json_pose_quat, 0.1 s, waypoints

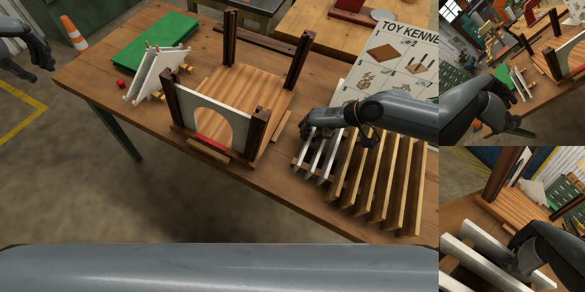R 472 -285 53, 0 0 -100, 50 87 0, 10, tips 16 34 124, 25 60 124, 6 60 124, -14 59 121. L 477 382 310, 0 0 -100, -91 42 0, 22, tips 17 -27 124, 25 -66 125, 6 -66 124, -14 -66 121. Base. Head 0 60. Camera 117 0 615, 50 0 -87, 0 -100 0
{"right": {"position": [0.472, -0.285, 0.053], "rotation": [0.001, 0.259, 0.966, 0.000], "gripper": 0.010, "thumb": [0.016, 0.034, 0.124], "index": [0.025, 0.060, 0.124], "middle": [0.006, 0.060, 0.124], "ring": [-0.014, 0.059, 0.121]}, "left": {"position": [0.477, 0.382, 0.310], "rotation": [0.001, -0.539, 0.842, 0.000], "gripper": 0.022, "thumb": [0.017, -0.027, 0.124], "index": [0.025, -0.066, 0.125], "middle": [0.006, -0.066, 0.124], "ring": [-0.014, -0.066, 0.121]}, "base": [0.000, 0.000, 0.000], "head": [0.001, 1.049]}

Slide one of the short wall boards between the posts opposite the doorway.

{"right": {"gripper": 0.006, "thumb": [0.017, 0.033, 0.124], "index": [0.025, 0.055, 0.124], "middle": [0.006, 0.057, 0.125], "ring": [-0.014, 0.058, 0.121]}, "left": {"index": [0.026, -0.066, 0.125], "ring": [-0.014, -0.065, 0.120]}, "head": [0.001, 1.046]}
